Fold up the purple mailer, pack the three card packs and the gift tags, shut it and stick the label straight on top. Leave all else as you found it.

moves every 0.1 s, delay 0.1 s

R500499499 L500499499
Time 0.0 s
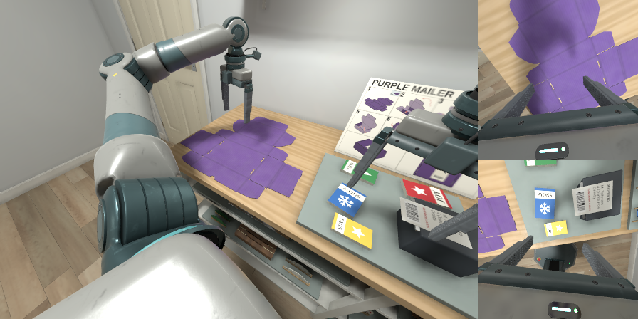C543 R570572292500600500560500420128e626517228 L494578401500600500560500420128e418534372 E553542

B498502501
B494507503
B489514507
B483521510
L497499499 B476527514
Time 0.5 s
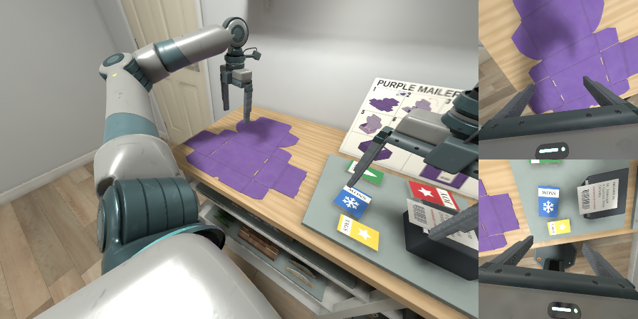C543 R570572292500600500560500420128e626517228 L494578402500600500560500420128e418534372 E553542

B470534517
B466539520
R499499498 B462544522
B458548525
B455552526
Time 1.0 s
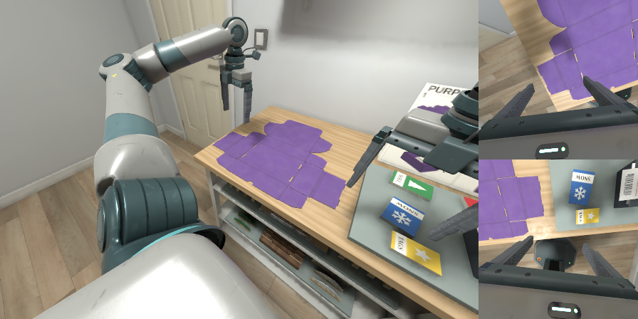C543 R570572292500600500560500420128e625517228 L494578401500600500560500420128e417534372 E553542

B453554528
B452555528
B451556529
B451556529
B451555528
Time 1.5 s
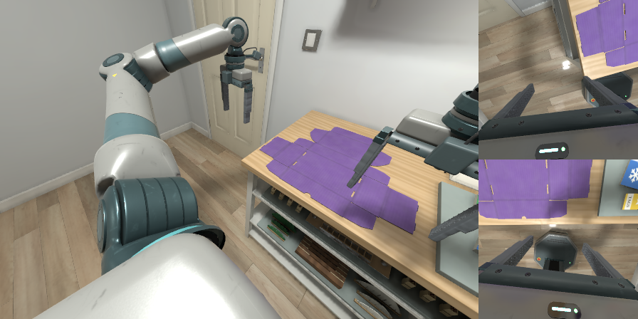C543 R570572292500600500560500420128e625517228 L494578401500600500560500420128e417534372 E553542

B453553527
B456550526
B460546524
B464542522
B468537519
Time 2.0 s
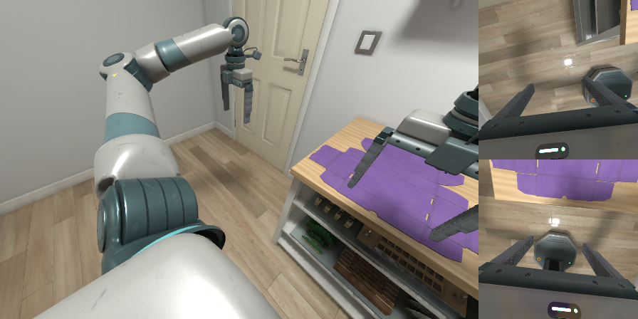C543 R571572292500600500560500420128e626517228 L494578401500600500560500420128e418533372 E553542

B473532516
B478525512
B484518509
B490511506
hold
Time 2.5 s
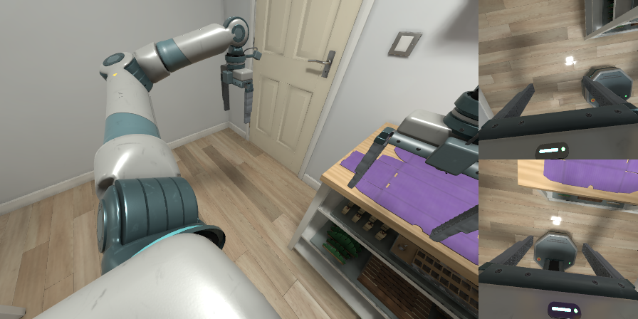C543 R571572291500600500560500420128e627517228 L495578401500600500560500420128e419533372 E553542

hold
hold
hold
hold
hold
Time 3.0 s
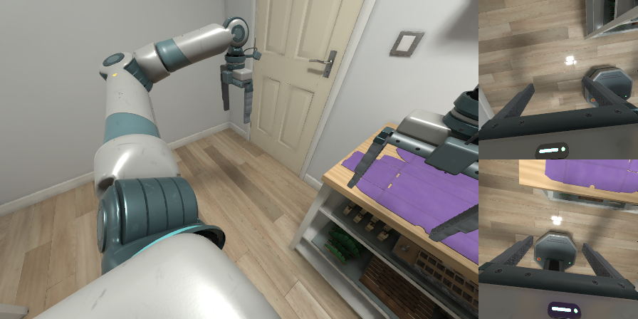C543 R570572292500600500560500420128e625517228 L494578401500600500560500420128e418534372 E553542

hold
hold
hold
R500495499e500497501 L500495499e501496500
R499489499e500491501 L499489499e501489500
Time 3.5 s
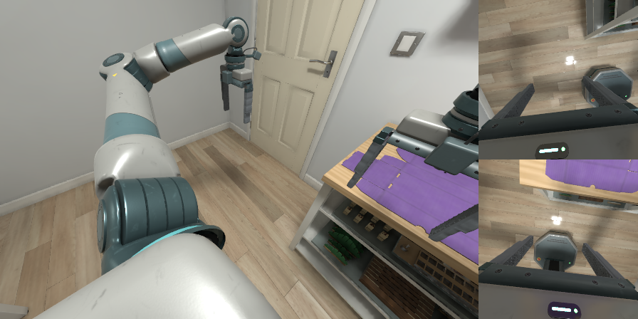C543 R570572292500600500560500420128e625517228 L494578401500600500560500420128e418534372 E553542

R499481499e500483501 L499480499e501481500
R499473498e499476501 L500472498e502475500
R500468498e499473501 L500467498e503472501
R500468498e499472501 L500468498e502471501
R500468499e499472501 L500468499e502470501
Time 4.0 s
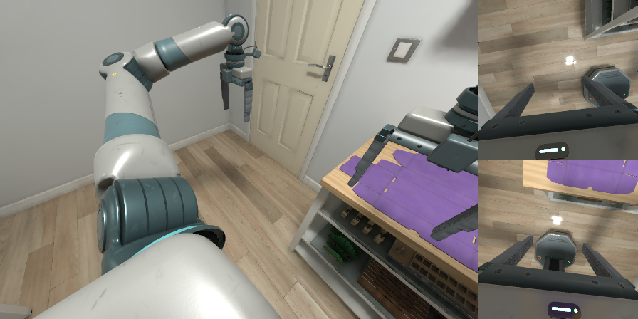C543 R570570292500600500560500420128e625517228 L494577401500600500560500420128e418534372 E553542

R500471499e500473502 L499471499e501471500
R500470499e500472501 L500469499e501470500
R500470499e500472501 L499469498e501470500
R500471498e500473501 L500471498e501471500
R500472498e500474501 L500472498e501472501
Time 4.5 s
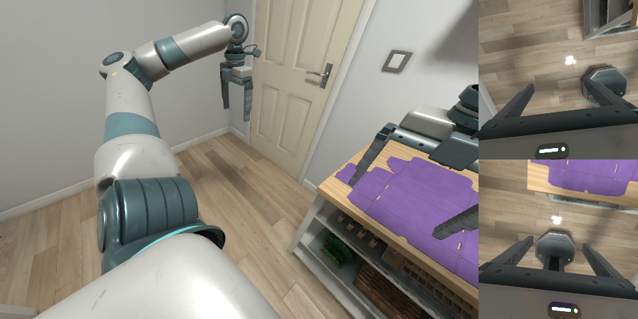C543 R570570292500600500560500420128e625516228 L494576401500600500560500420128e418533372 E553542

R500473498e500474502 L500473498e501472501
R500471499e500472502 L500470499e501470501
R499470499e500471502 L500469499e501469500
R499469499e500471502 L500468498e501469500
R499471498e500472502 L499470498e501470500
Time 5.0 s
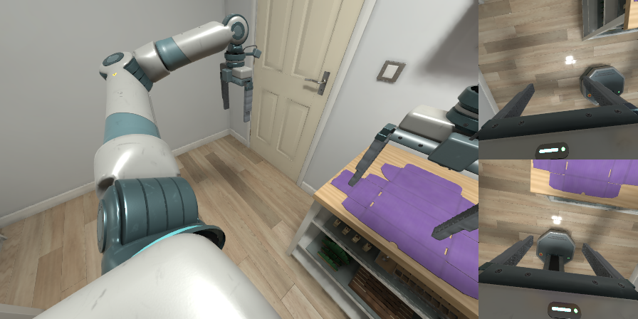C543 R570570292500600500560500420128e625516228 L494577401500600500560500420128e418533372 E553542

R500476498e501475502 L499475498e500472500
R500483498e501482502 L499482499e500479500
L500490499
hold
hold
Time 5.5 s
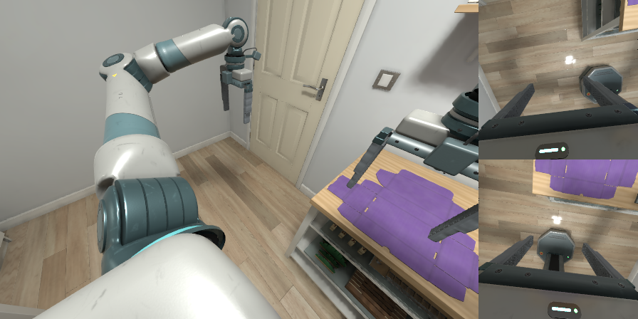C543 R570572292500600500560500420128e626517228 L494579401500600500560500420128e417534372 E553542

hold
hold
hold
E487501
E462504
E427508
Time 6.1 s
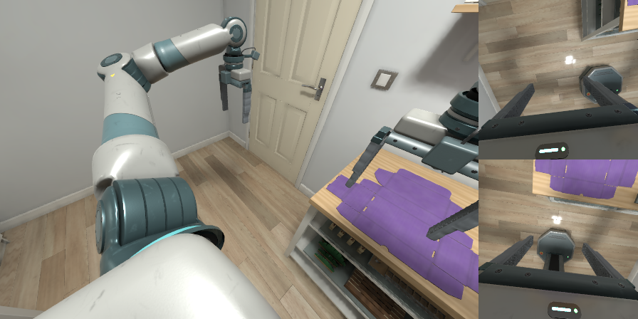C543 R567572295500600500563500423128e625517234 L487578401500600500563500423128e411534368 E550542

E394512
E368515
E355517
E357517
E373515
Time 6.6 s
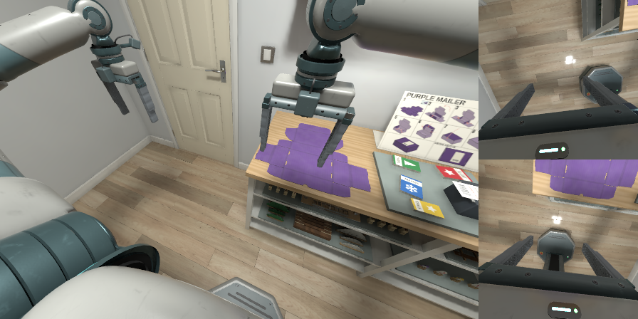C547 R514570324500600500597500475128e597515309 L386577362500600500597500475128e345532292 E514546

E402511
E440507
hold
hold
hold
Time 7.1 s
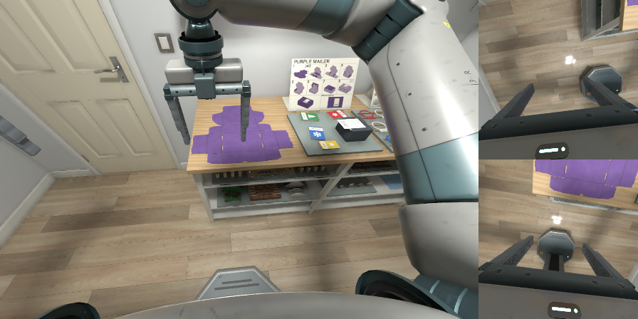C549 R481569325500600500600500509128e565514339 L348576318500600500600500509128e333531237 E495549

hold
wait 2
R514499520501504501500 L519499519501500500500
R527500543502509502494 L538499542502500500494
R546503575503516504500 L564501572504500501500
R560506597503521505484 L583503594505500501488
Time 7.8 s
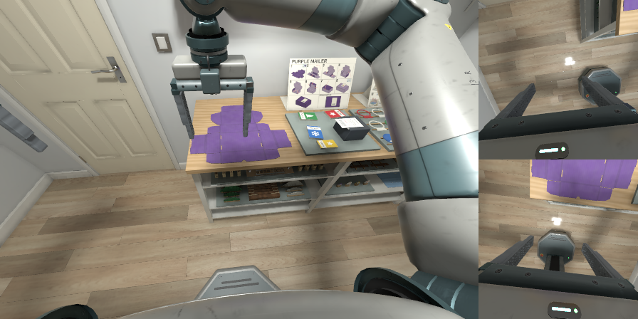C549 R486569333499600501600501504122e569515340 L354576325500600501600500510122e335528241 E494549

R566510607504524505500 L592508604506500501500
R567514608505525505488e551524494 L594512606507500500489e556464602
R564518603506525505500e541523494 L590516602508500500500e561476598
R560521598506525505488e532522495 L585519597508500500488e565486592
R557524593506526505500 L581521591508500500500e567497586
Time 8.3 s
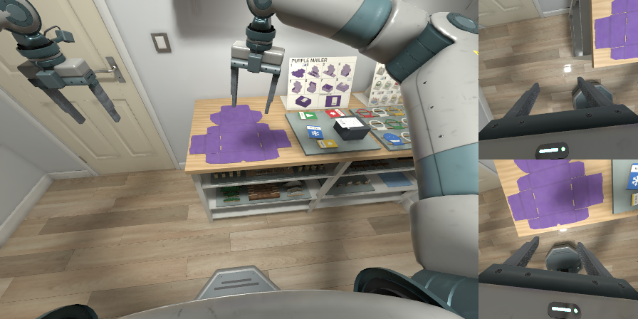C549 R509575372493600506596508473087e589525337 L387580363498600507600501510088e351510276 E494549

R555527589506526505489 L577524587508500500489e568506579
R552532584506526505500 L572527581508500500500e567515572
R548534578506526505488 L567530576508500500488e566521565
R544538571506526505500 L562532570508500500500e564526557
R540539566506526505489 L556534565509500500488
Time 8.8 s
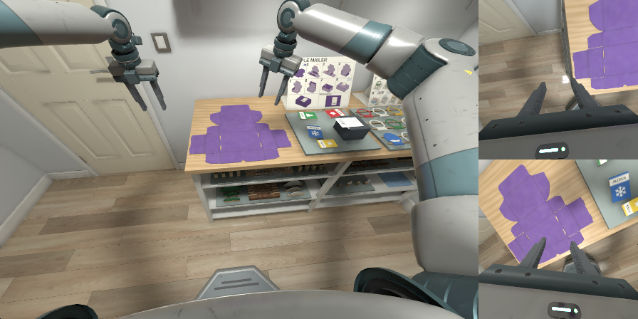C550 R529586406490598515580517443063e596534336 L415590396498599516600500510064e377511306 E494549

R535542560506526505500 L551537559509500501500
R531544554506526505488 L546539553508500501489
R527547548507526505500 L540541547508500501500
R524549542507526505489 L535543541508500501488e546539528
R520550535506526505500 L529545535508500500500e539539523
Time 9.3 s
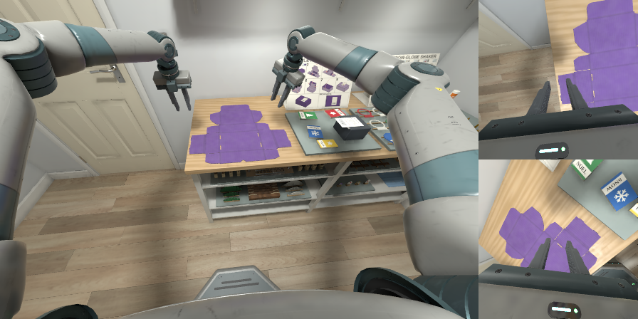C550 R544606430491596526551527418029e594547338 L436607420497597526600500510029e402526325 E494549

R515551529506526505488 L524547529508500501489e535538519
R511552523506526505500 L518549522507500501500e527538514
R508554517506525505491 L514551517507500501490e522537511
R505558510505521505500 L508555511506500500500e515539509
R502560505504517504493 L505558505506500500494e511539508
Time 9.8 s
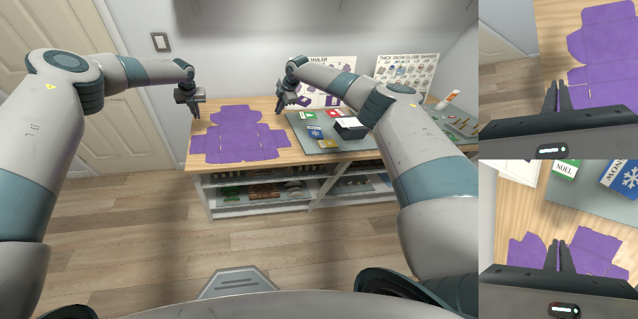C550 R550627440495594535519535408007e592558339 L444627429496594534600500510006e412539331 E494549

R500557502502511502500 L502556502e508540505
R499549500 L501550499e505542504
R499535499 L500538499e506538503
R500524498 L499526498
R500514498 L499515498
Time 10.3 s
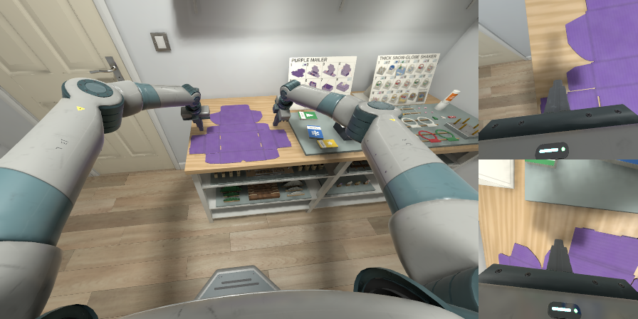C550 R550646440497593537509537408000e589568339 L444646430496593537599500510000e414552332 E494549

R500508498 L499507498
L499505498
R499504498500500500500
hold
hold
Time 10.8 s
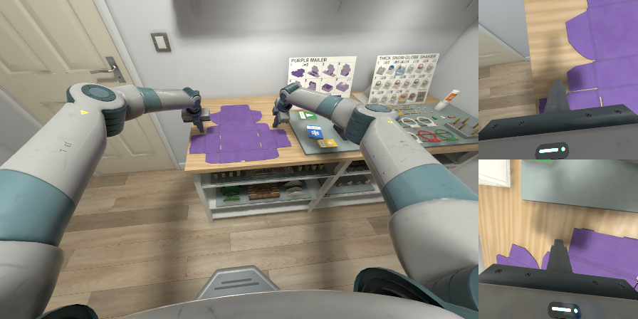C549 R550647441496592538509538408000e589569340 L444646431496592538600500510000e413553333 E494549

hold
R497501494e498497501 L502502495
R494498489 L505499491
R492497484 L508498487
R490497480 L510498482
R490497478498500500500 L506498478498500500500
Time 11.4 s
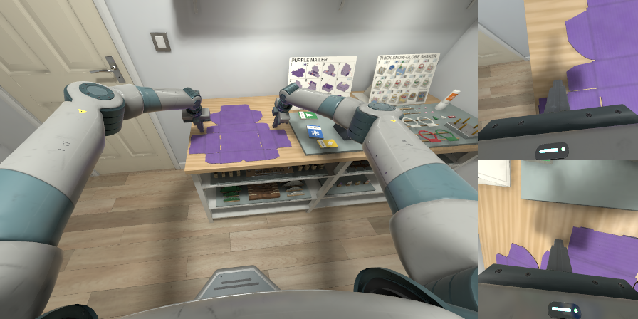C550 R549647438497592538509538408000e592568338 L445647428496592538599500510000e412551331 E494549

R489497476497500500500 L499498475497500499500
R487498471495500500500 L489498471495500499500
R483500466494500500500 L484500466493500499500
R481500462493500499500 L481500462492500499500
R480500460492500499500 L481500460492500499500e475490491
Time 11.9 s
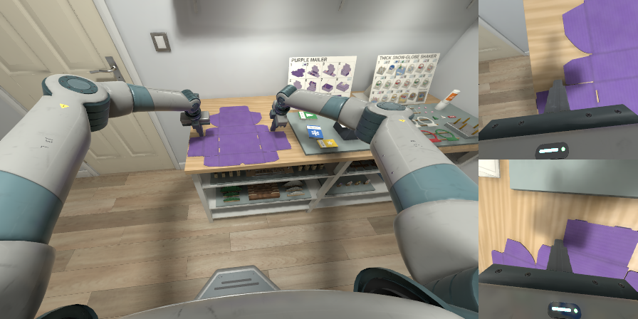C550 R544646428497594534509534406000e596567337 L444647418497594533599500510000e404547329 E494549

R481500459492500499500 L481500459493500499500
R481500460492500499500e498497501 L481500459493500499500
R481500460492500499500e499497500 L481500459492500499500
R481500460492500499500e497497502 L481500460492500499500e469505488
R482500463493499500500 L482500463493500500500e471509487
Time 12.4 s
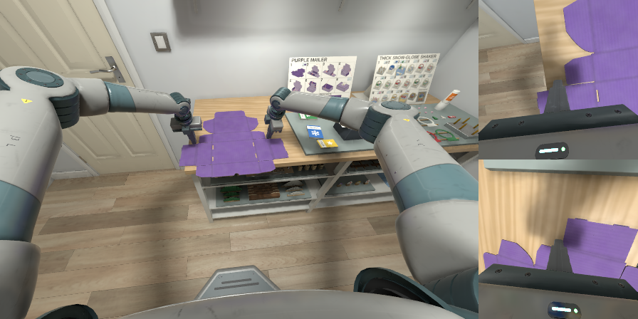C549 R536647413498597524509524403000e597565337 L436647403498597524599500510000e392542324 E494549

R485500467494500500500 L485499468494500500500e477506489
R490499473496500500500 L490499474
R495499479 L496499479
R498499485 L500499485
L501499490
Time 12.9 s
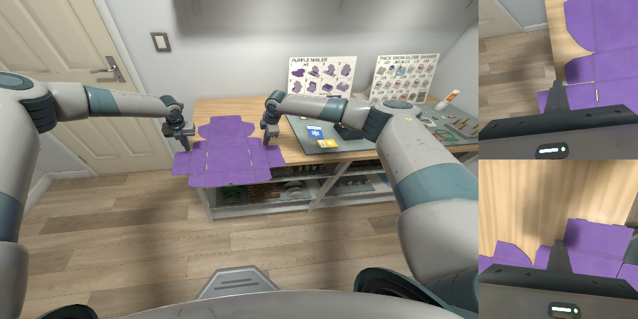C549 R532647402498598518510518402000e598565336 L432647392498598518599500510000e385542320 E494549

R500500495
R500500497
hold
hold
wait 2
R500498498 L500499498
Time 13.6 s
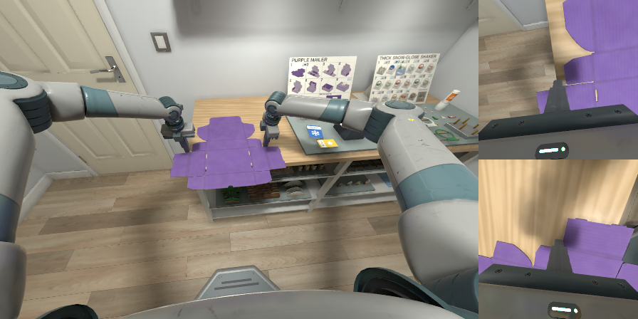C549 R531647400498598518510518402000e599565336 L432647391498598518599500510000e384542320 E494549

L500498498
hold
hold
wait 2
R503490502 L497490501500498500500
R505482506500500501500 L497481502501495500534
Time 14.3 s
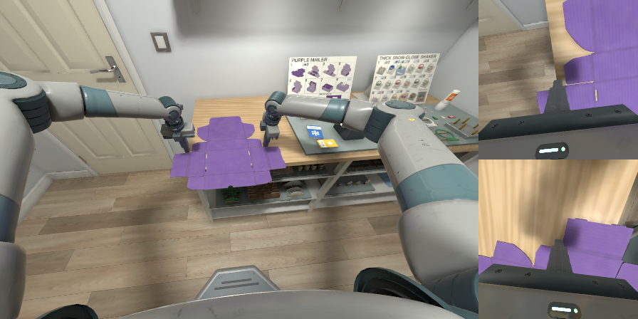C550 R531647400498598518510518402000e599565336 L432646390498598517599500510000e384541320 E494549

R506480512498503508500 L510478496504486501500
R505485516496506517500 L529481486507477503540
R503492520495509523500e513512492 L553487475510471504540e529497515
R501496523495510527500e511517492 L571490467511468505540e542507521
R499497524495510527500 L582493462511466505540
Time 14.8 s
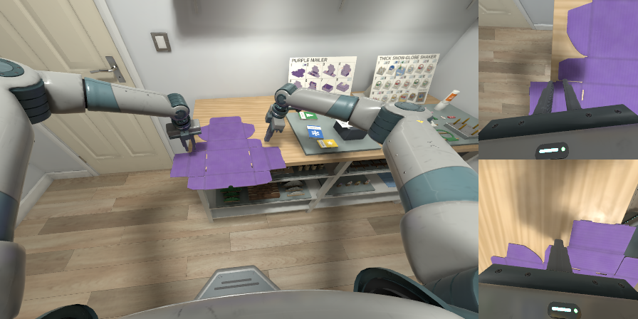C549 R533642407480597514499514401000e603566334 L444640385488596524593502538040e390538323 E494549

R496497524495510528500 L585496460511466504540
R494497523495510528500 L582501461509474503539
R494498521495511528500 L576508463e572513521
R491499519495511528500 L562513469e557513514
R486500518495511528500 L547514476
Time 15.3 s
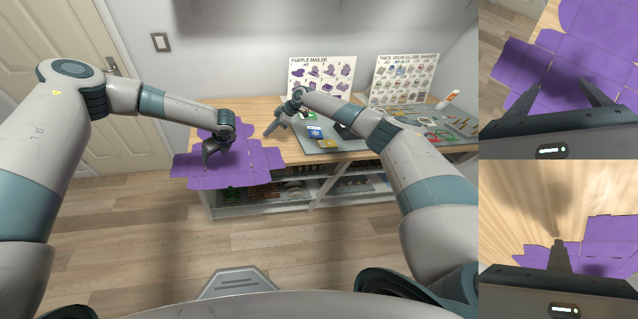C550 R531641415450586511483503401000e604574332 L472641372476593528577500564104e412541331 E494549

R481502516494510528500 L528514485
R476504516495510528500 L514514492501500500500
R476506512495509524500 L504510496510500501500
R478506509497508519500 L500504497521500502500
R475504507498505512500 L499499496531500503500e514516503
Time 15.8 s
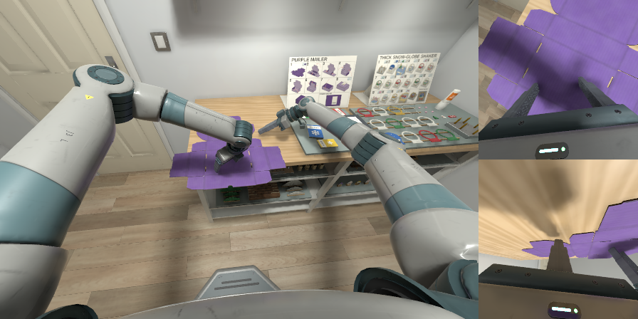C550 R523643422423562514471486405000e598589330 L482645367474590536576496565104e425544333 E494549

R468502507e471507508 L500499496535500503500e513532503
R458501507e465502512 L500499497528500501500e508535502
R453501506e465502513
R457499506e467500512 L500501499
R465498503 L500501500501500499500
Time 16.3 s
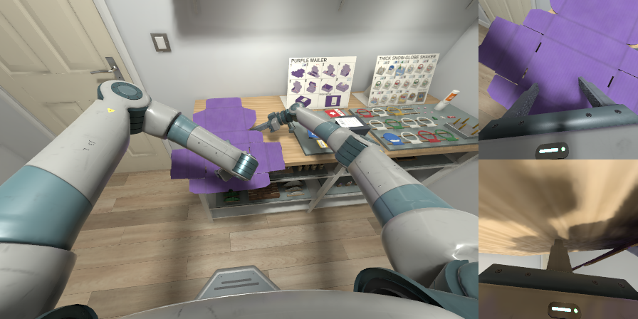C549 R509645425420557516470484406000e588591334 L482645366472572563577477560104e429553334 E494549

R477499501 L499503501494499499500e490508499
R488499499 L499504501486499499500
R496498497 L499507502478499499500
R501498494 L499509502473499499500
R503498490 L500511502471500499500
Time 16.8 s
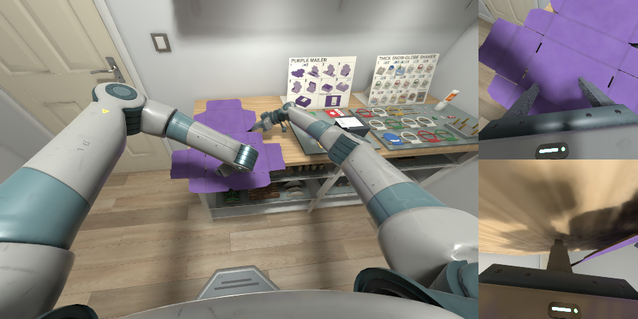C549 R503644425420557516470484406000e585591335 L482646367472582549576488564104e425553334 E494549

R504498488 L499512502471501500500
L497511507480515504500
L494509514492531508500e493494499
L493509521502547509500e482489497
R499499498 L494510525508554508500e473489495
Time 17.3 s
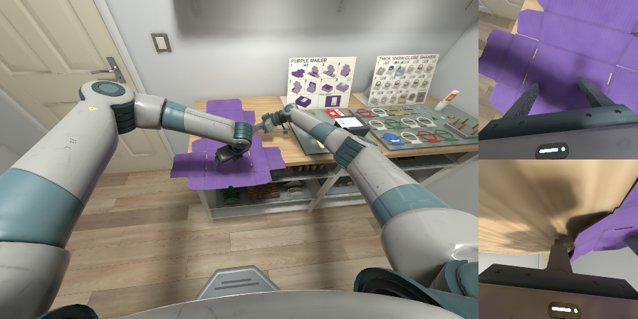C549 R504644423420557516470484406000e589592334 L481646371478590538589503545102e420550334 E494549

L496513519507543503500
L497516511505525498500
L497516503
hold
L497515501499501500500
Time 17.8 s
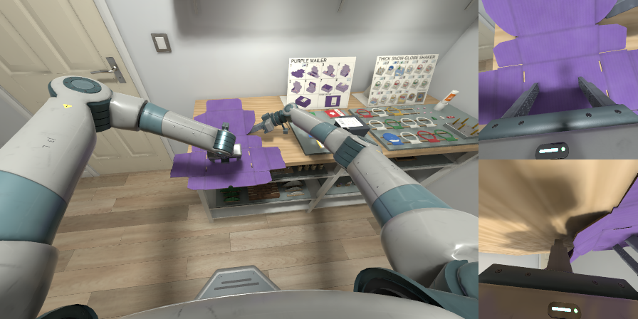C549 R504644423420557516470484406000e589592334 L481646376495586551599500511104e410549332 E494549

hold
hold
hold
R498489492502491502500
R498479483505482504500
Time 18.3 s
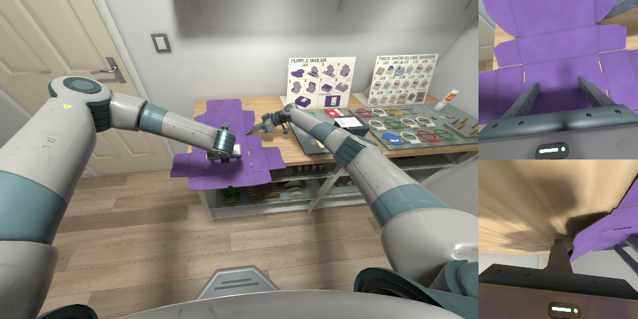C549 R504644422419557515472484405000e588592334 L481646376495586551599500511104e410549332 E494549

R499470472507474506500
R501467464508471507500
R502468456508469507500
R503472452508469507500
R501482452507473506500e503496500
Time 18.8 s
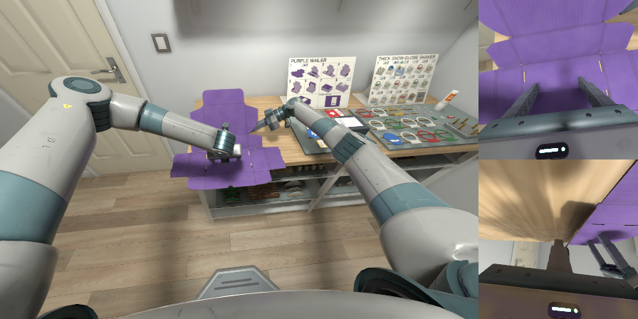C549 R504632409414550489509494401000e587590335 L481646376495586551599500511104e410549332 E494549

R498492455506479505500
R495504462503486503500
R492514469
R492519476
R493521480
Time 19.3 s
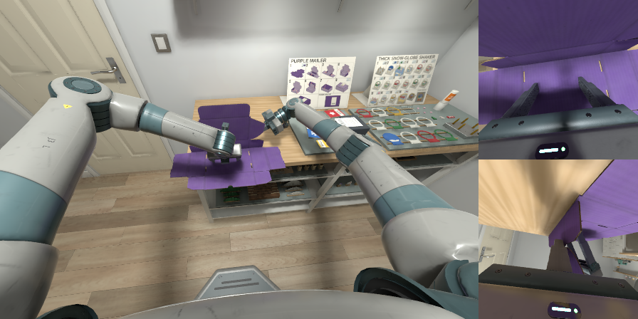C549 R503632395415547475529500404000e591592333 L481646376495586551599500511104e410549332 E494549

R496520484
R498519487501500499500
R501511496505497498500
R504504504512494496500
R513500514522488494500
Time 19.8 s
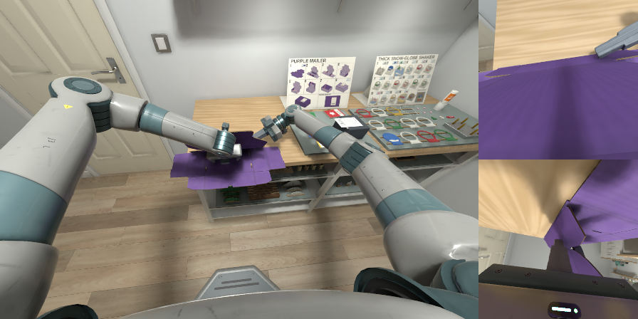C549 R503636391416548475531504405000e593595331 L481646377495586551599500511104e410549333 E494549

R523499521533483491500
R534501529544477488500
R538505534553473486500e513473505
R537512531557470486500e522481497
R533516524557470486500e532489489
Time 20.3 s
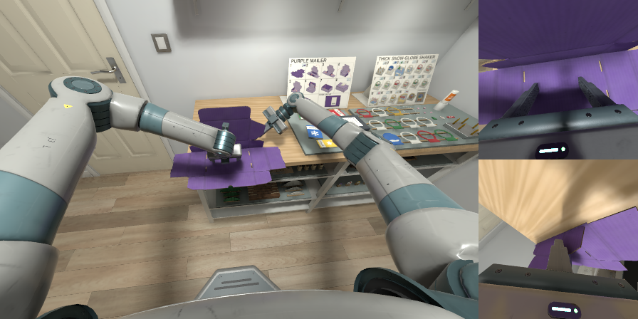C549 R513637400429569484556541428000e595588333 L481646376495586551599500511104e410549332 E494549

R525517510554472487500
R517512497548475488500
R510506483533482492500
R504500472518490495500
R495498465
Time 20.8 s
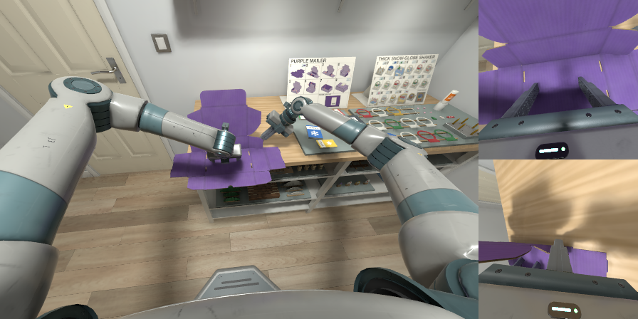C549 R522641400443581513580559488000e612587325 L481646376495586551599500510104e409549332 E494549

R486498462
R473499465
R464501471
R460502482
R461503492
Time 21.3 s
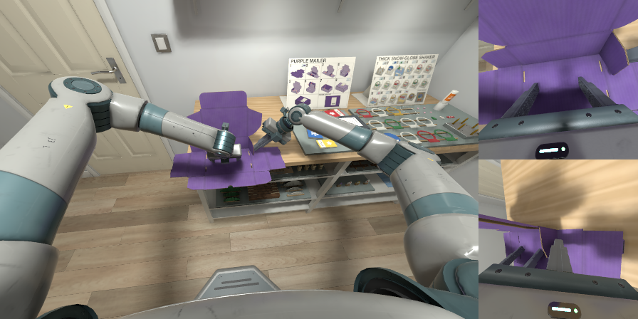C549 R512641388443581514581558490000e614588323 L481646376495586551599500511104e409549332 E494549

R466503502
R470502508e476500515
R477502511e479500513
R482501512
R489501509
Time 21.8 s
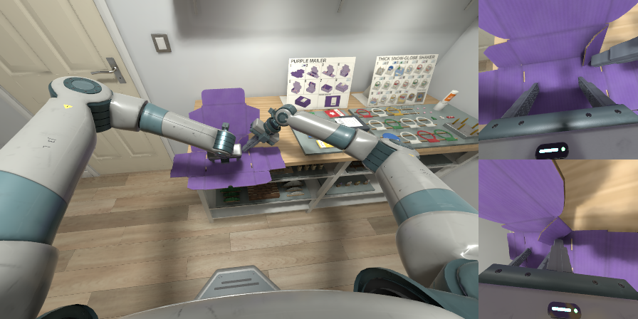C549 R502642389443581513581558490000e607589327 L481646376495586551599500511104e410549332 E494549

hold
hold
hold
hold
hold
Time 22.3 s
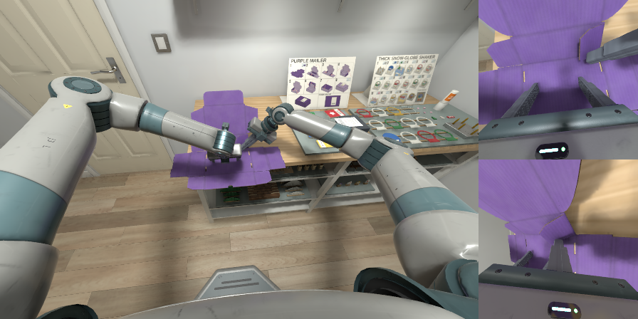C549 R500642391443581513581558490000e604589328 L481646376495586551599500510104e410549332 E494549

hold
R498502501
hold
R498502502
hold
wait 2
